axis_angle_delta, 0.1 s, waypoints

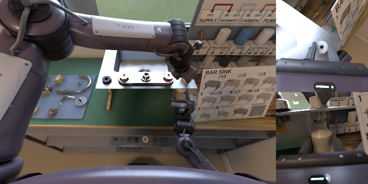R 515 -225 146, 99 -14 0, -14 -99 1, 51. L 515 -224 241, 27 -46 -85, -86 -51 0, 30. Base. Head 0 53. Camera 129 -2 647, 60 0 -80, 0 -100 0

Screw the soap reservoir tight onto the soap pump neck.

right position: -0.1 -0.1 0.0; rotation: 0.01 0.01 1.00 9.0; gripper: 4.7
left position: -0.1 0.0 -0.1; rotation: -0.61 0.55 -0.57 0.4; gripper: 0.0
base: 0.0 0.0 0.0
head: 0.2 -0.6
